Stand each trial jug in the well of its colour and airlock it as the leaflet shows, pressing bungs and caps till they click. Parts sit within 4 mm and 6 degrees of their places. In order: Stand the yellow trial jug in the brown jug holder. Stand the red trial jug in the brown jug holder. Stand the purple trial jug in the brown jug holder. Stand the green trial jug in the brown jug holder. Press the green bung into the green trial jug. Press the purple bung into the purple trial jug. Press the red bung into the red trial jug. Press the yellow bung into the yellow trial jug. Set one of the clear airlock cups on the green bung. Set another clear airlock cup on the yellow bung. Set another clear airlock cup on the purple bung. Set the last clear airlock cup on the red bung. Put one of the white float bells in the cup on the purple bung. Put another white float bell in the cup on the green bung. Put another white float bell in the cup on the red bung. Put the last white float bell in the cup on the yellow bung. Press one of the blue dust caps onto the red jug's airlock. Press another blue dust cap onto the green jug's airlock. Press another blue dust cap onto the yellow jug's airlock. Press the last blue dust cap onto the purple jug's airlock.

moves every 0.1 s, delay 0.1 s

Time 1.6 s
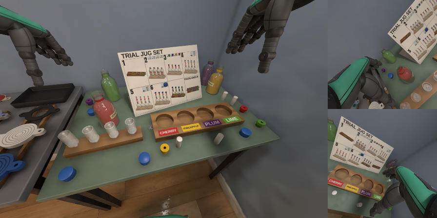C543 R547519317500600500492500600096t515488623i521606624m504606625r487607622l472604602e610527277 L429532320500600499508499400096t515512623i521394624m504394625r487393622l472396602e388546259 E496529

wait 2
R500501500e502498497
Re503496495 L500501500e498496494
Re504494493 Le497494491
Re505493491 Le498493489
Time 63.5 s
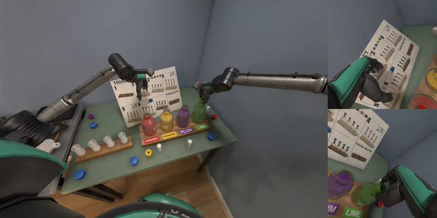C548 R563596362506600505498495600015t516525624i516566626m506545562r490543556l478542551e603522266 L483587372500600500473500404076t515499624i520408626m504407625r487408621l472406607e407563302 E520545

Rt503530489i504468486
hold
hold
hold
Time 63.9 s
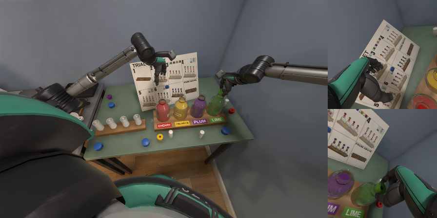C551 R573595357507600504505495600015t516525624i517566626m506545562r490543556l478542551e605521259 L493586373500600500466500406076t515499624i520408626m504407625r487408621l472406607e413562310 E525548

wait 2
Ll500501501
Lt500502500i499497500m500511498r500504500
Lt500507500i497492500m500531487r501523494l502515503
Lt501511500i496489499m501541468r502546474l505541495
Lt500510499i496491498m502534459r502543456l507552470
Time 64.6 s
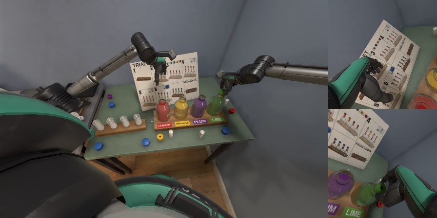C551 R573595357507600504505495600015t516525624i517566626m506545562r490543556l478542551e605521259 L493586373500600500466500406074t515502624i519403626m504423621r487417620l473412610e413562310 E525548

Lt500506499m502517469r503524458l504533452
Lm501505486l501509461
Lm500502493l500498482
Lm500500495r500500498l500499494
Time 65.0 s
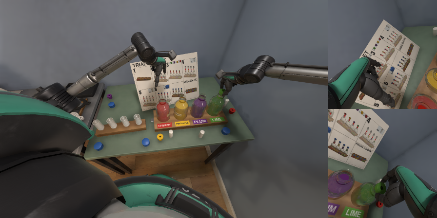C551 R573595357507600504505495600015t516525624i517566626m506545562r490543556l478542551e605521259 L493586373500600500466500406071t515512623i515394624m506457579r490460571l478461564e413562310 E525548

Rt502519495i502480493 L493499499t500496501i500504501r500500495
R501502499t500503499i500496499 L474497496500498500500t500490502i500510502l500500498
Rt500499500i500501500 L456495495500496500500t500489501i500511501
Rt500499500i500501500 L447494495500496500500t500488500i500513500
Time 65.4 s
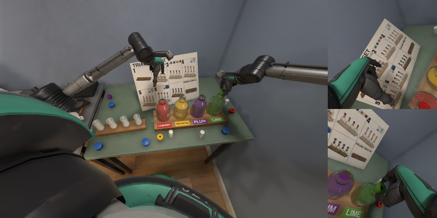C551 R573595357507600504505495600017t516524624i516567626m506545562r490543556l478542551e605521258 L486586372500600500468500405060t515505625i515402625m506456575r490460566l478461560e404558305 E525548

Rt500498500i500501500 L445494497500496500500t500490500i500510500
Rt500498500i500501500 L444493499500496500500t500497500i500505500
R501497500500501500500t500494500i500506500m500499503r500499502l500499502 L445493502499496500500t500498500i500503500
R501485500t500489500i500513499m500499506r500499504l500499503 L446493504499496500500t500490500i500510500m500500498r500499499l501500499e481425471
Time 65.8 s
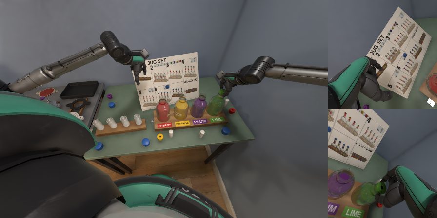C551 R573596357507600504505495600021t516522624i516570626m506545562r490543556l478542551e606521258 L463583371500600501474501404045t515495625i515413625m506456575r490460566l478461559e388535292 E525548

R500471500500501501500t499486500i499517499m500500507r500497505l501498506 L447496506500495500500t500498500i499500500m500500499r500499500l501500500e491434473
R500460500499502502500i499511499m500500506r500499506 L449506509500495500500i500497500
R500455500498503502500i499504500m500500506l500500503 L453519510500496500500i500495500m500500501l500500501
R500453501498503502500r500501503l500500502e498481495 L457531511500496500500
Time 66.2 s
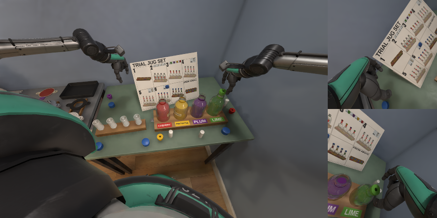C551 R573585357505600504507496600041t515509624i516586625m506544570r490540562l479540557e606517257 L443583373501600500480500402040t515491625i515415625m506456573r490459566l479461559e385517284 E525548

R500453501499502502500r500500502l500500502e498482495 L460537512500496500500
R501453501499502502500e497483496 L462539513500497501500
R501454500498503502500r500499501e495484498 L462538514500497501500
R500455500498503502500e494485499 L462539515500497501500
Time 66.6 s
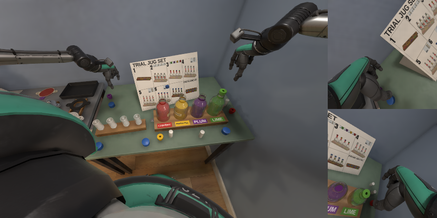C551 R573563357502600502512498599043t515507624i515586626m506544574r490541565l478540559e605508254 L424600379500600500485500401043t515493625i515414626m506456574r490459566l479461560e385519285 E525548

R500464500499502502500e495488499 L463539516501496500500
R500480500 L463538518501496500500
L464538519500497500500
L464538521500497501500
